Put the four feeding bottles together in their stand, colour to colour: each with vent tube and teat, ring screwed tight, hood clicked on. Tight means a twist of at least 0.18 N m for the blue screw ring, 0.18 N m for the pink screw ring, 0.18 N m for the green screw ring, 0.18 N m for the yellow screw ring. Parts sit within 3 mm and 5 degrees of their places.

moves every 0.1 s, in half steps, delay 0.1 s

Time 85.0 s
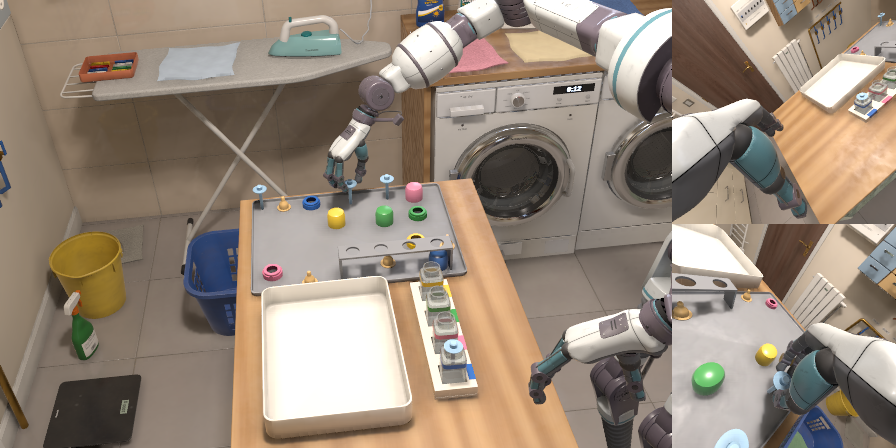C537 R496794686501600501415501447032t521530653i534582655m509583654e613687732 L582730439500600500599500486119t521514652i530370654m506370654e713711408

R500478500
hold
hold
hold
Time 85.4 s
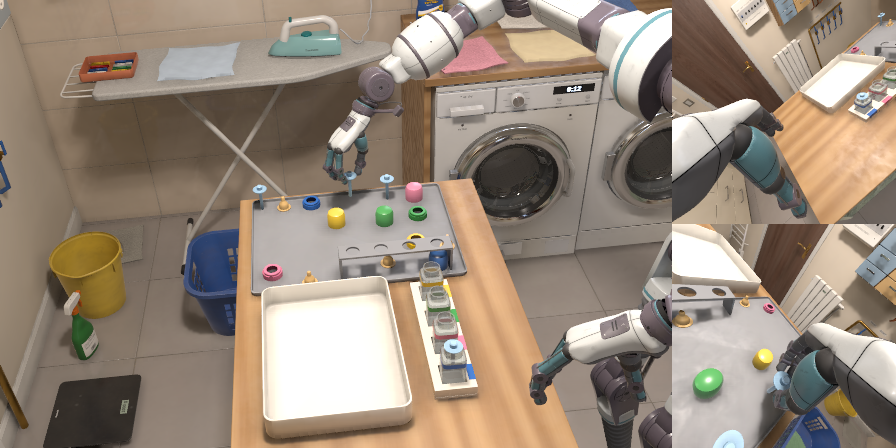C537 R497790686501600501415501447032t521530653i534582655m509583654e613685732 L582731439500600500599500486119t521514652i530370654m506370654e713711408

R509488476500498500500
R519478445500496500500
R527472418502496501500
R531474403500494500500
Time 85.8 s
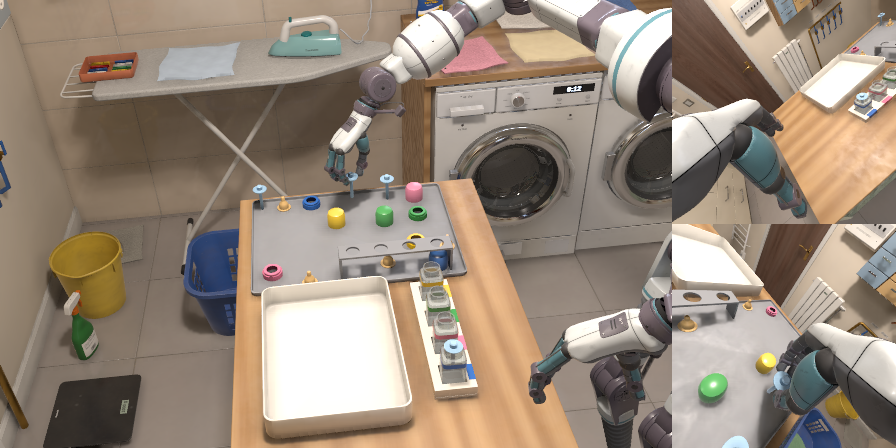C537 R499787679501600501416501445032t520530653i534582655m509583654e613681732 L582730439500600500599500486119t521514652i530370654m506370654e713711408

R533472397500494500500
R533472397500494500500
R534474395500494500500
R534474395498494499500
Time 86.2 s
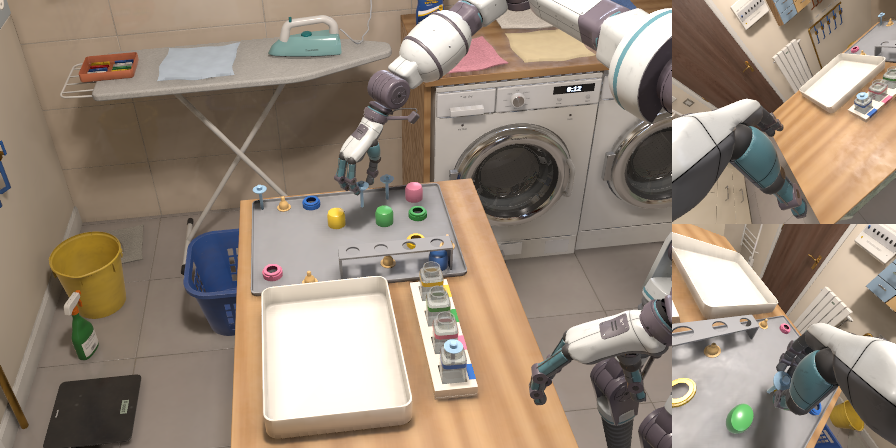C537 R506781657501600502419502442032t520530653i534582655m509583654e612683732 L582731439500600500599500486119t521514652i530370654m506370654e712711408

R536474396498494499500
R535474398498494499500
R533476397498494499500
R533478397500492500500t502505499
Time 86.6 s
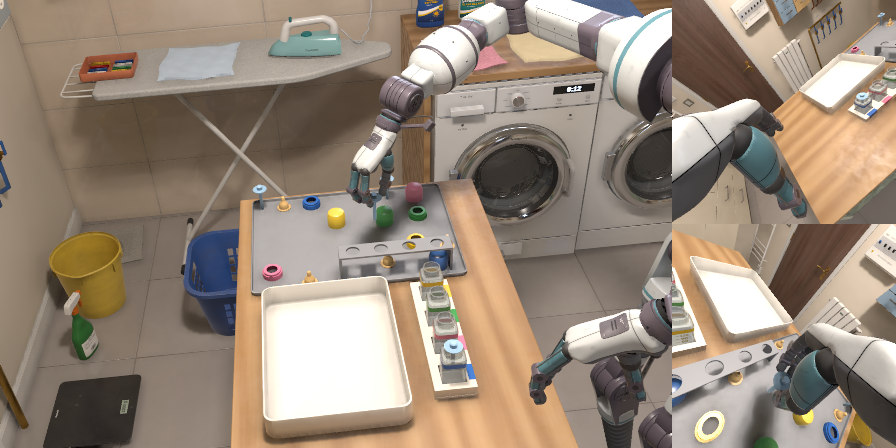C537 R513776635501600501421501439032t520530653i534582655m509583654e612708730 L582731439500600500599500486119t521514652i530370654m506370654e712711408

R534480395500492500500
R534482393500494500500
R534484393500494500500
R536484394500494500500
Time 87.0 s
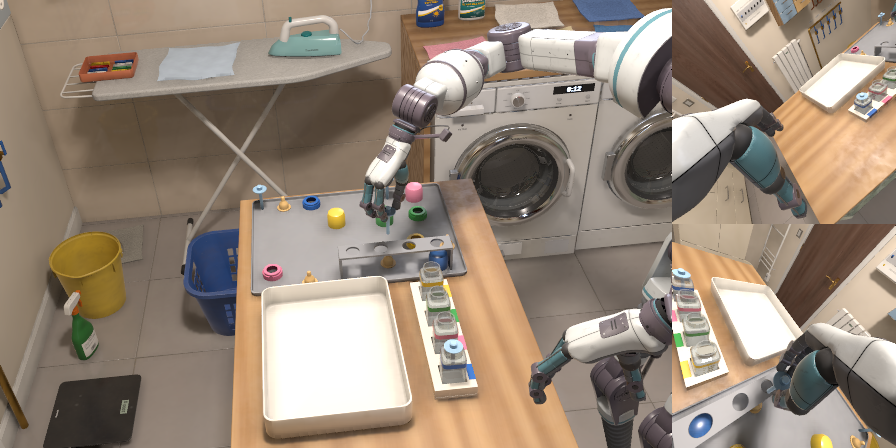C537 R520772613501600501424501435032t521530653i534582655m509583654e605729720 L582731439500600500599500486119t521514652i530370654m506370654e712711408

R536486396499492497500
R534486395499492497500
R534486395500494500500
R536486396500494500500
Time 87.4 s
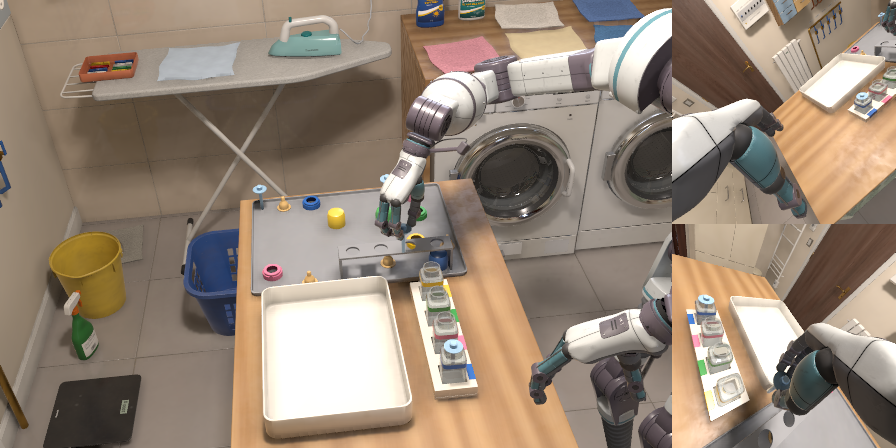C537 R527769594502600501427502431032t521530653i534582655m509583654e597740709 L582730439500600500599500486119t521514652i530370654m506370654e712711408

R536486394500494500500
R536486394500494500500
R536490394500494500500
R534494393500494500500
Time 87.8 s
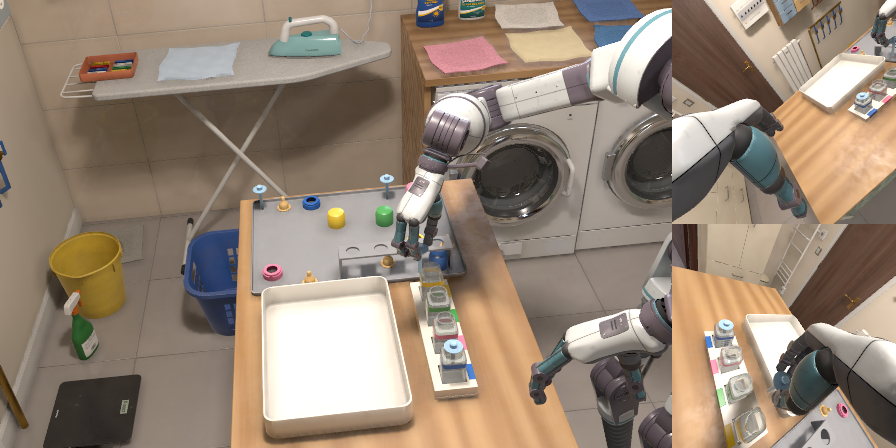C537 R535765568501600501431502428032t521530653i534582655m509583654e584753686 L582731439500600500599500486119t521514652i530370654m506370654e712711408

R534500393500494500500
R534506400498492499500
R527520423
R517530451
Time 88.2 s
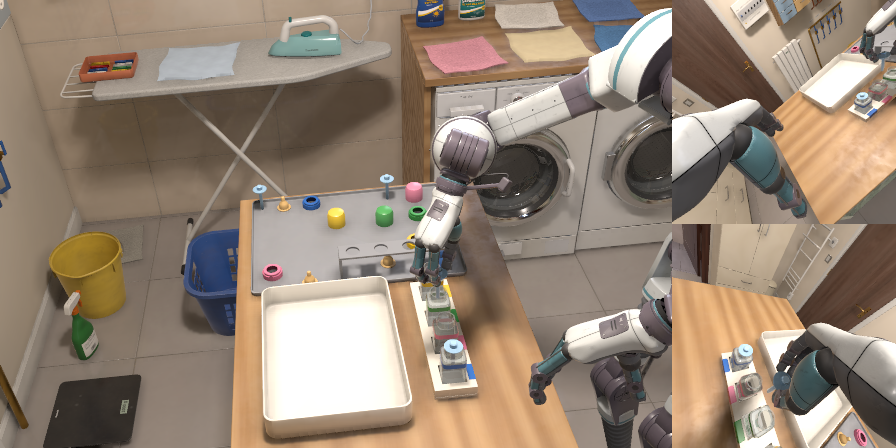C537 R542766547502600501434502425032t521530653i534582655m509583654e578760667 L582731439500600500599500486119t521514652i530370654m506370654e712711408

R509522478499498502500
hold
hold
hold
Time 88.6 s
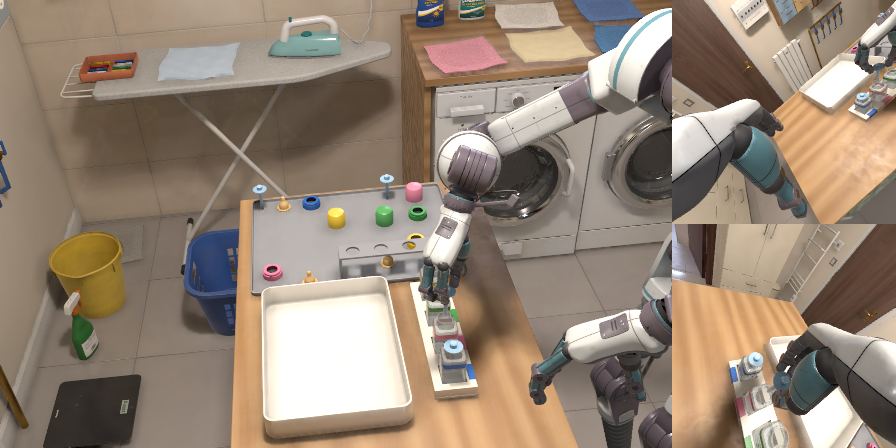C537 R544769542501600501435501424032t521530653i534582655m509583654e578762665 L582730439500600500599500486119t521514652i530370654m506370654e713711408

hold
hold
R500518500501500498500
R501536503499500497500
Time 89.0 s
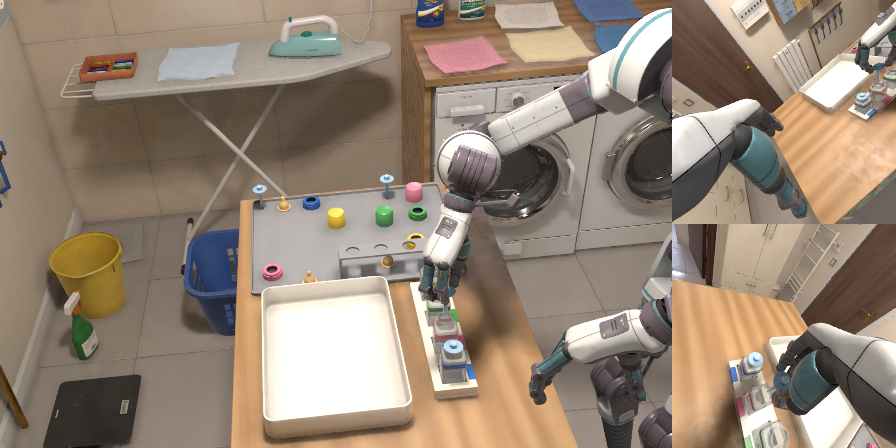C537 R544770542501600501435501424032t521530653i534582655m509583654e579762665 L582731439500600500599500486119t521514652i530370654m506370654e713711408

R501554503
R499560502
R500560500
R498550499t500505499
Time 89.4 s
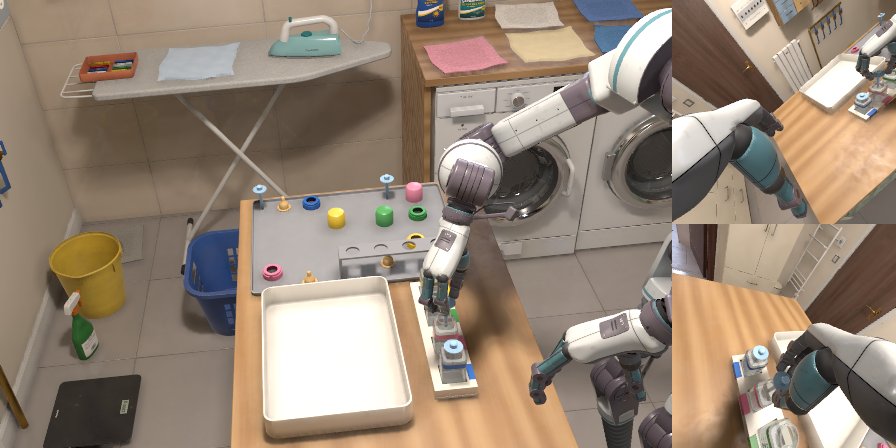C537 R544781543502600501435502424032t521530653i534582655m509583654e584766668 L582731439500600500599500486119t521514652i530370654m506370654e713711408

R500538500
R500528500
R502516501
hold
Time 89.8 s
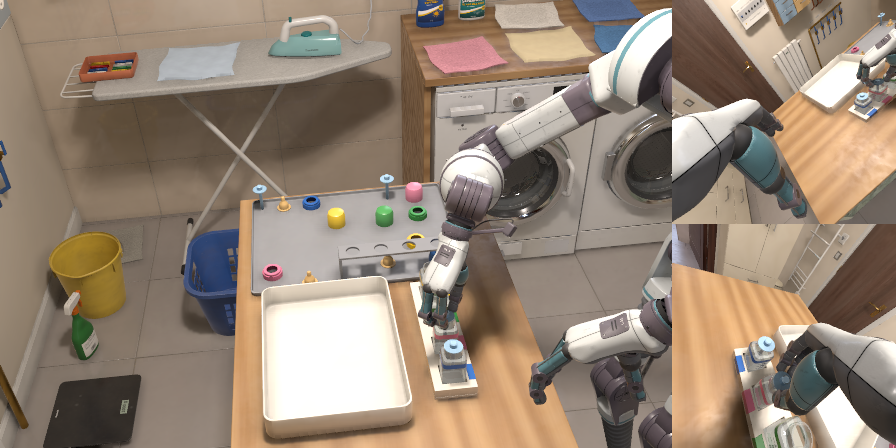C537 R544789543502600501435502424032t521530653i534582655m509583654e586768669 L582731439500600500599500486119t521514652i530370654m506370654e713711408

R500500500
hold
Rt500504500i500498500
Rt500501500i500499500m500499500
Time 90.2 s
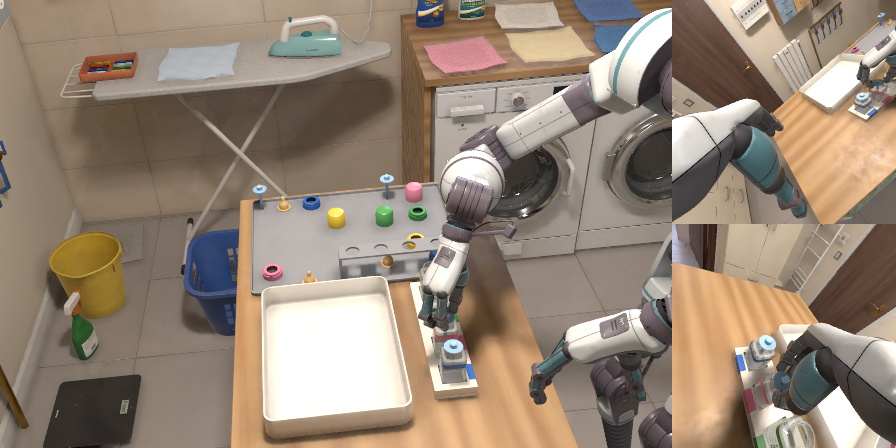C537 R544789543502600500435502424034t521529653i534583655m509584654e586768669 L582731439500600500599500486119t521514652i530370654m506370654e713711408

Rt500499500i500501500m500501500
hold
Rt500499500i500501500m500501500
Rt500499500i500501500m500502500
Rt500497500i500503500m500504500
Rt500495500i500507500m500506500
Rt501496500
Rt501499500
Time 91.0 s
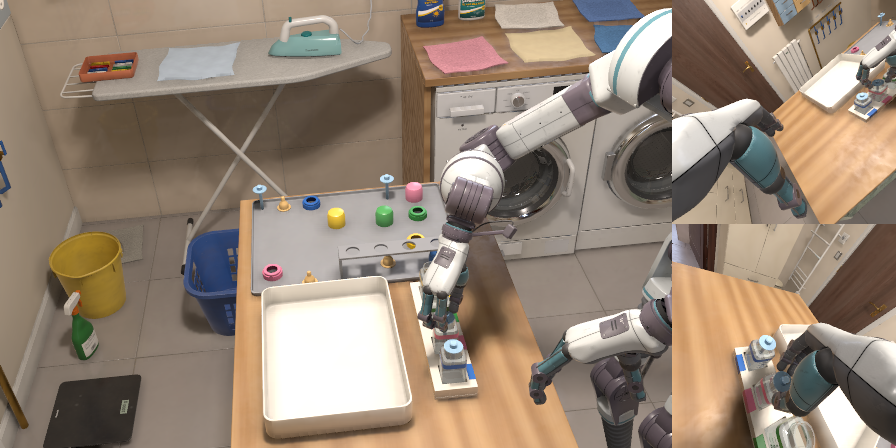C537 R544789543502600500435502424043t521525653i534588655m509589654e586768669 L582731439500600500599500486119t521514652i530370654m506370654e713711408

hold
hold
R500496500i500501500m500501500
R499476502t500498500i500503500m500503500
R498454510500502500500
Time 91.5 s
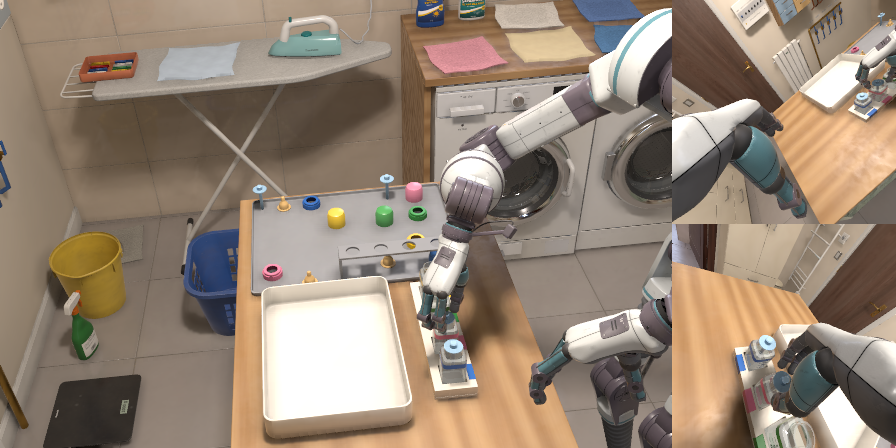C537 R544788543502600500435502424045t521525653i534591655m509591654e586768669 L582731439500600500599500486119t521514652i530370654m506370654e713711408

R495444536502504501500
R491452567503506499500
R488472592501508498500
R486494604500510500500
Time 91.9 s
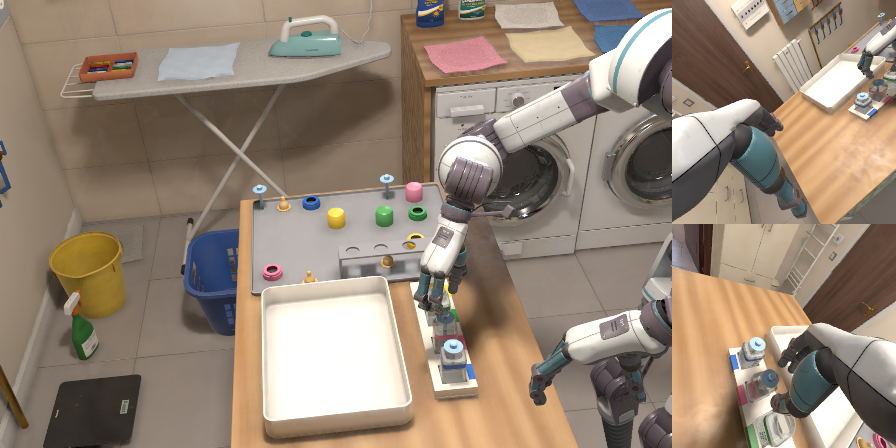C537 R543779550502600501433502426049t521523653i534593655m509593654e584763674 L582731439500600500599500486119t521514652i530370654m506370654e713711408

R484506609500510500500
R483508607500510500500
R483508607502510501500e547438601
R484508608502508501500
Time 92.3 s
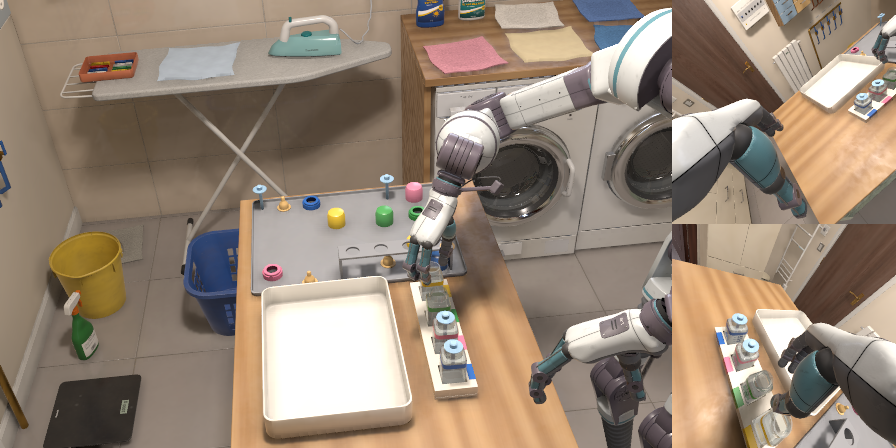C537 R539779575502600500427502432050t521523653i534593655m509593654e596752700 L582730439499600500599501486119t521514652i530370654m506370654e713711408

R484506608500508500500
R484510608500510500500
R483510607500510500500
R483508607500510500500
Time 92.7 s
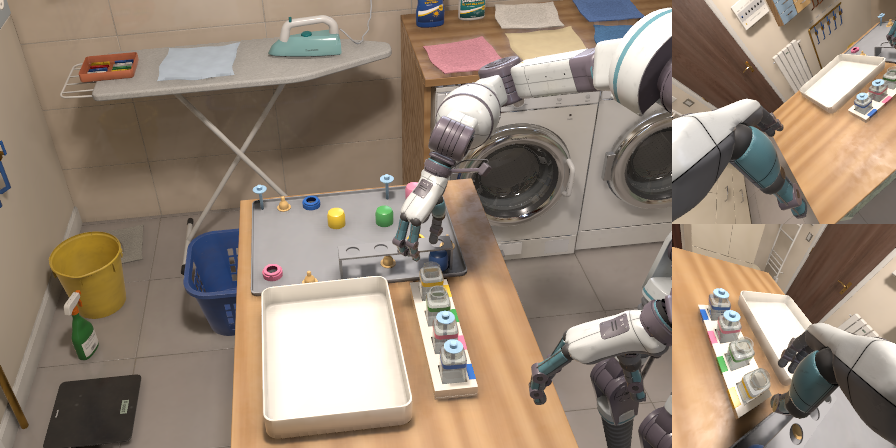C537 R536780598501600501423501437050t521523653i534593655m509593654e607733719 L582731439499600500599501486119t521514652i530370654m506370654e713711408

R485508601500510500500
R487506596502510501500
R488506587502508501500
R488504577500506500500
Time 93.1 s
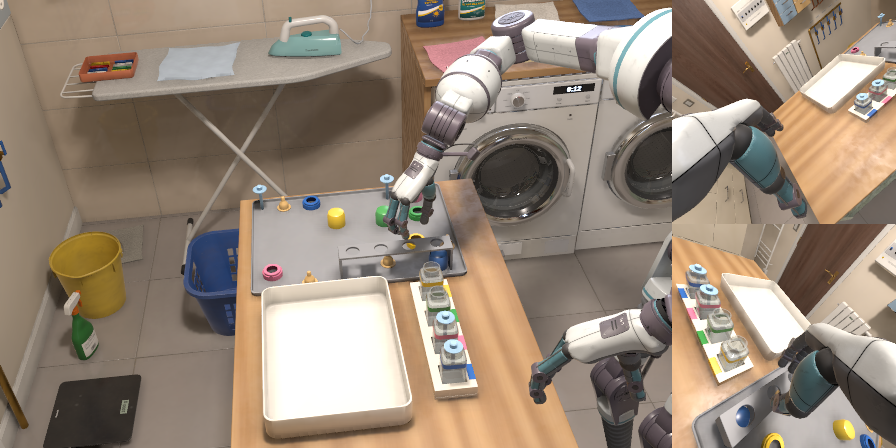C537 R533782617501600501419501442050t521523653i534593655m509593654e613713729 L582731439499600500599501486119t521514652i530370654m506370654e713711408

R488504570500506500500e490336505
R487506579500508500500e499354491
R484506597500508500500e507366488
R486508610500510500500
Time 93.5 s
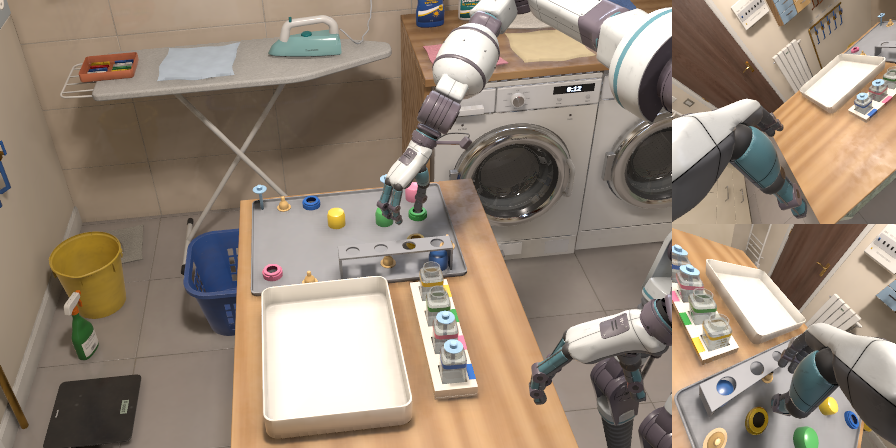C537 R530783635501600501416501446050t521523653i534593655m509593654e613672731 L582731439500600500599500486119t521514652i530370654m506370654e713711408

R485506612500510500500
R486508608500510500500
R484510608501510498500
R482508609500510500500
